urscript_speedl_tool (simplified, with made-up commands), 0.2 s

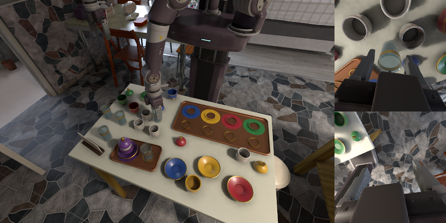R -367 334 868, 0 100 0, -83 0 56, 94. L -73 570 512, 1 100 0, -38 0 92, 65. Base. Camera 1433, -3 74 67, 100 4 0

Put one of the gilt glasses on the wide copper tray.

right: speedl(in_tool([0.000, 0.000, 0.000, 0.00, 0.00, 0.00]), a=5)
right: rq_move(0)
left: speedl(in_tool([-0.002, 0.001, 0.000, 0.00, 0.00, 0.00]), a=5)
left: rq_move(157)
set_base([0.000, 0.000, 0.00])
